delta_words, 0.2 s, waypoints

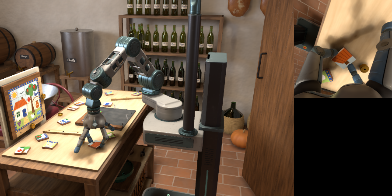R -248 661 1152, 0 100 0, -84 0 54, 49, tips 0 -34 157, 126 0 136, 0 34 157, -126 0 136. Base. Camera 1510, 0 35 94, 100 0 0

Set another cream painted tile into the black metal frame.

R right 1 up 9 away 1 tipaway 0 close 15t500511497i500500501m500477491r501500500 B500500500
